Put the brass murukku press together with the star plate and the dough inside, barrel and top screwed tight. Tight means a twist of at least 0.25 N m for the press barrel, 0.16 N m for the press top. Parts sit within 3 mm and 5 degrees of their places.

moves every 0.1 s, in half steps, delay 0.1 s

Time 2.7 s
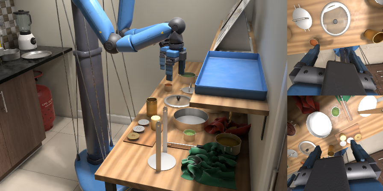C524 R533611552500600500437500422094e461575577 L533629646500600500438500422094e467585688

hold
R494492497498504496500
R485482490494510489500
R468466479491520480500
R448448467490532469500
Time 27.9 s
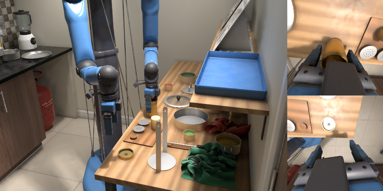C524 R462645498500600500488500401089e428603568 L507674596500600500460501408081e509604675

L501500502500500500468
hold
hold
hold
hold
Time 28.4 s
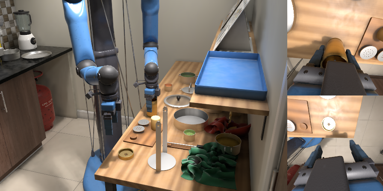C524 R462645498500600500488500401089e428603568 L507674596500600500460500408060e509604675

hold
L498496501
L498486501
L499474498500498500500
L498464492501484502500
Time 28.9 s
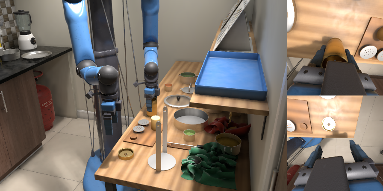C524 R462645498500600500488500401089e428603568 L507673596500600500460501408060e509603675

L495454482500468504500
L492450473501452506500
L490454469503442505500
L491466475503454505500
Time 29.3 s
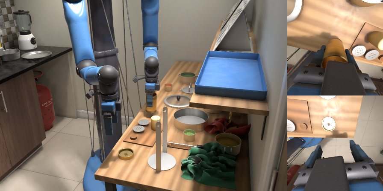C524 R462645498500600500488500401089e428603568 L506663593497600501482500402060e509604672

L494478485502472504500
L497490495501486502500
L499496498
hold
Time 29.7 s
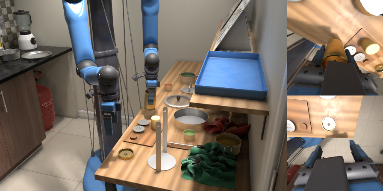C524 R462645498500600500488500401089e428603568 L505658589494600501508502400060e509605668

hold
B500499500
B502491500
B505476500
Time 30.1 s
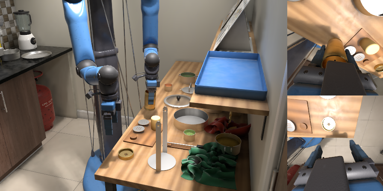C524 R462645498500600500488500401089e428603568 L504659589494600501508502400060e508605668

B509462500
B511454500
B511453500
B510459500
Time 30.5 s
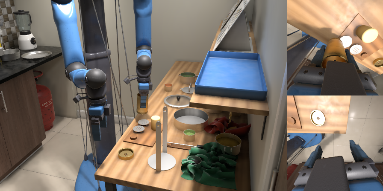C524 R449645486500600500488500401089e417603558 L492658576494600501508502400060e498605657

B507471500
B503488500
hold
hold
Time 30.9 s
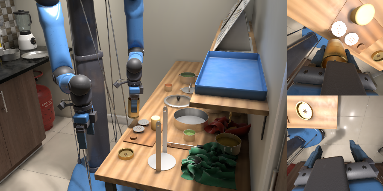C524 R440646477500600501488501401089e407603548 L483658568495600502507502400060e488605647

hold
hold
hold
hold
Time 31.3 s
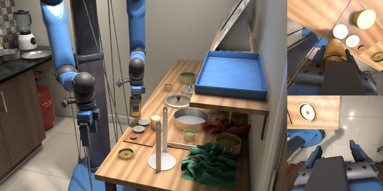C524 R442645479500600500488500401089e408603549 L485659569494600501507502400060e488605648

hold
hold
hold
L500498487500492500500
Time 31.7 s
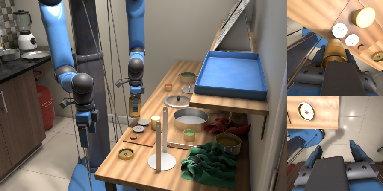C524 R442645479500600500488500401089e407603549 L484659569494600501507502400060e488605648

L494500464501484502500
L490502435504472503500
L489502413505458504500
L489504397505450504500
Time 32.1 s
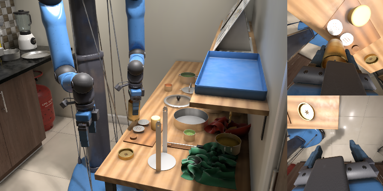C524 R441645479500600500488500401089e407603549 L482659556492600502529505404060e488607634

L489504392505446504500
L488502390505446504500
L487502389505446504500
L486504387505446504500
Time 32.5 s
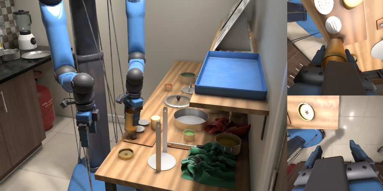C524 R442645479500600500488500401089e407603549 L480661535488599503561510421060e488607616

L487506389506446506500
L488508395507448505500
L491510407506452503500
L492510434504464503500
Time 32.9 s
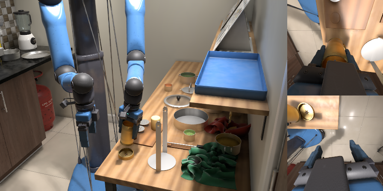C524 R441645478500600500488500401089e407603549 L476664508483599503589517457060e487597586

L495510462503476501500
L499506485
L499500498500498500500
L500496500
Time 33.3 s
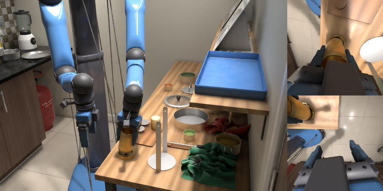C524 R441645479500600500488500401089e407603549 L476666503483598503593517467060e487594580

hold
L500498500
hold
hold
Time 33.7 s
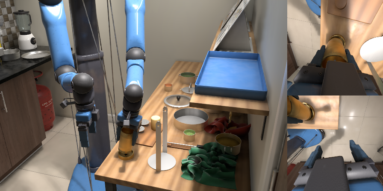C524 R441645479500600500488500401089e407603549 L476665503482598503593518467060e487594580

L498498501
hold
L500498500
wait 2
L500500500
L500504500
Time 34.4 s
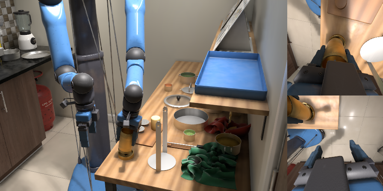C524 R441645479500600500488500401089e407603549 L475666503483598503593518467060e487594580

L500508500498498501500
L501508502
L501508502
L503504501
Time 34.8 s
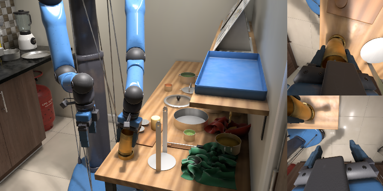C524 R441645479500600500488500401089e407603549 L476668503482598502593518468060e487594580

L504500500
L504498500499500498500
L504498500500500496500
L503500501500500491500
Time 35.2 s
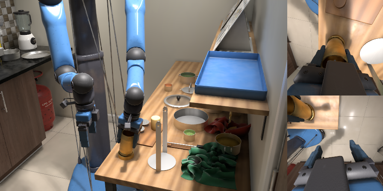C524 R441645479500600500488500401089e407603549 L476669503483598502593517468060e487593580

L500500500498500488500
L496500500497500486500
L496502500498500488500
L496504502500500487500
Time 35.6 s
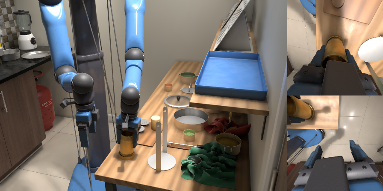C524 R441645479500600500488500401089e407603549 L476669503491600501594509467060e486594581

L498504501500500487500
L500504500498500492500
L500506500
hold
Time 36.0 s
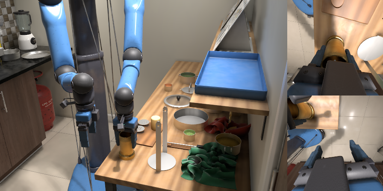C524 R441645479500600500488500401089e407603549 L476671503500600500595500467060e483594581

hold
L500500500500548500500
L500502500500598500500
L500502500500612500500
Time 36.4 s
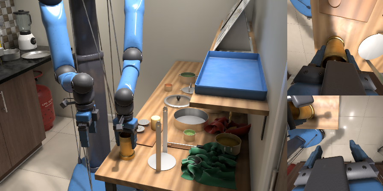C524 R441645479500600500488500401089e407603549 L476671503500600500588500453060e483594580

L500504500498612501500
L500504500498614501500
L500504500500614500500
L500504500500612500500
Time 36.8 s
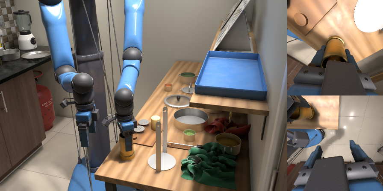C524 R441645479500600500488500401089e407603549 L476671503500600500521500402060e483593580

R501500502500498500500 L500504500500612500500
R502496508503488494500 L500504500500614500500
R505492518505472484500 L500504500498614501500
R510488535504448470500 L500504500498612501500
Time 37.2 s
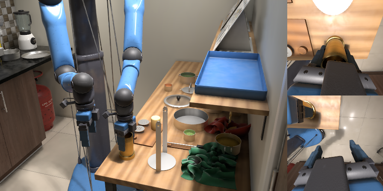C524 R442645480502600501492501400089e407604549 L476671503500600500439500421060e483593580

R514482551505428459500 L500500500500604500500
R516476559500420450500 L500486500498566501500
R517472561495418444500 L501472502498526501500
R518468563485418440500 L511466503500518504500
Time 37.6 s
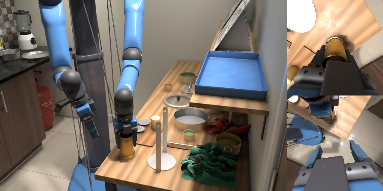C524 R445641490529595510541498409089e402606556 L476671503500600500402500480060e483594581

R518466563479422436500 L524470510499526510500
R519466565475428434500 L531470520499522514500
R520462566474432430500 L533472528500508516500
R525456566471438425500 L538470541504476516500
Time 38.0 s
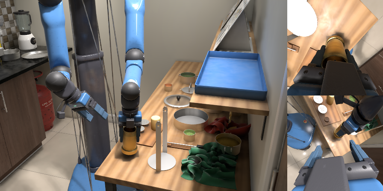C524 R449634503560576523575456450089e397607566 L480664505493600500400493496060e487596585

R531450565471446422500 L540464553509446516500
R542444564476458422500 L533464553512422514500
R549442562485468426500 L526468547517408511500
R549452553498480442500 L519472540521404509500
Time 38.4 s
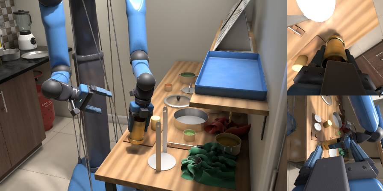C524 R457623518582541539547412493089e396608573 L489657515481598500410482460060e492601595

R546466539508488459500 L515476533523404508500
R546478530514494472500 L513476527525404509500
R546486525517496482500 L512476526525404509500
R541494521518496490500 L508476523524406510500
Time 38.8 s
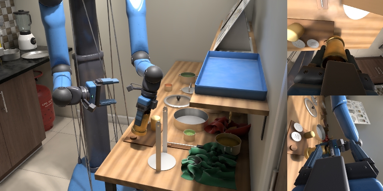C524 R468615527586510549515401494089e395608575 L493652523474597500463490408059e493603601

R532500517516498496500 L506476524525406512500
R516500509 L505476522526406515500
R504500503502500499500 L503474519526408518500
L503472519526410522500
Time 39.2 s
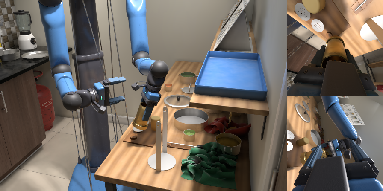C524 R475614530586500551510402484089e395608574 L494647528466594497534510407059e494604606

L501468518526412527500
L499464519526416536500
L499460519522420545500
L497452520514430559500
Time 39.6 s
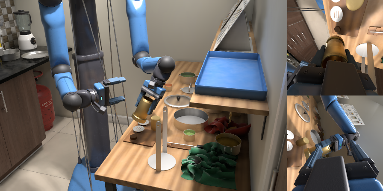C524 R475614530586500551510402484089e395608574 L495641532452587488579538452059e495606612

L495442521503442569500
L494436522493456575500
L492432523483470578500
L494432522477480574500
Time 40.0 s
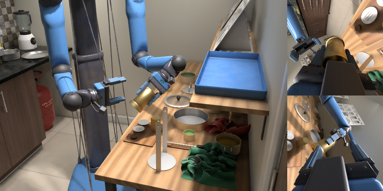C524 R475614530586500551510402484089e395608574 L494629536425555464562578489060e493607622

L495436521475486568500
L497452515479492550500
L497468511485496531500
L498484505492498515500
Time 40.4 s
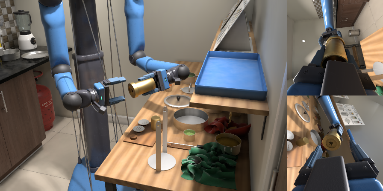C524 R475614530586500551510402484089e395608574 L493616540414507449520596481060e489608628

hold
L498496501
L498496501
hold
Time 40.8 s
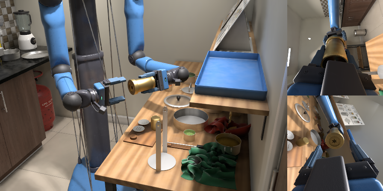C524 R475614530586500551510402484089e395608574 L493615541414501448514597478060e488608629

hold
hold
R500498500
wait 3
R505500504
R511500508
R522502515502500499500
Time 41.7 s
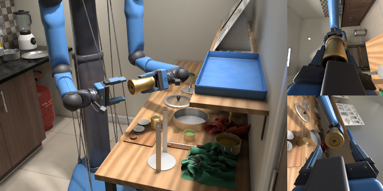C524 R475614530586500551510402484089e395608574 L493615541414501448514597478060e488608629

R530502522
R534502525
R533500523
R525498516
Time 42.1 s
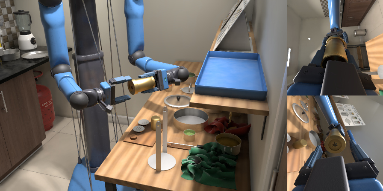C524 R482614534586499552509402483089e395608575 L493615541414501448514597478060e488608629

R515498510501500502472
hold
hold
hold
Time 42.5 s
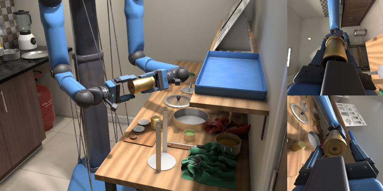C524 R486614537586500552510402483089e395608575 L493615541414501448514597478060e488608629

hold
hold
hold
hold
R500500500534500520500 L498496501461500478500
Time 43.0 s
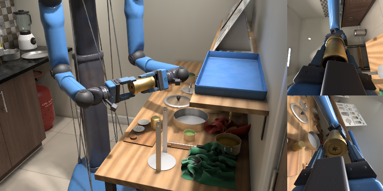C524 R485614537586500552510402483071e395608575 L493615541414501448514597478060e488608629

R500500500568500541500 L498496501423502455500
R500500500579500548500 L500496500412502447500
R500500500578500551500 L500498500411500446500
R498500501578498551500 L498498501410500447500
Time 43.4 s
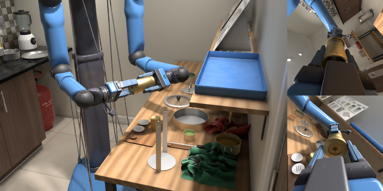C524 R486614536586499552535428440071e395608575 L493615541414501449540562433060e488608628

R499498503577498549500 L498496501412500447500
R499498503577500549500 L501496502412500447500
R498500501580500550500 L500496500411500446500
R500500500580500550500 L500498500411500446500
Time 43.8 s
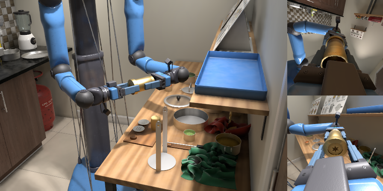C524 R486614537586499552552492415071e395608575 L493615541414500449550488415060e488608628

R500500500577500549500 L500498500410498447500
R498500501577500549500 L500496500410498447500
R498498501578500551500 L500496500411498446500
R498500501578500551500 L501496502411498446500
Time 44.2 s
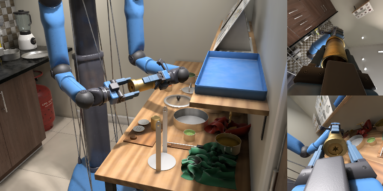C524 R486614536585499552543559432071e395608574 L493615541414500449530420448059e488608628

R498500501578500551500 L503498501412498447500
R498500501578500551500 L502496499411498446500
R498500501578500551500 L502496499411498446500
R498502501578500551500 L501498502411498446500
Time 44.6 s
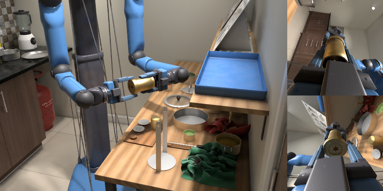C524 R486614537586499552512598482071e395608575 L493615541414500449492401513059e488608628

R498502501578500551500 L501498502411500446500
R498500501578500551500 L501496502411500446500
R498500501578498551500 L501496502411500446500
R497500499577498549500 L501496502411500446500
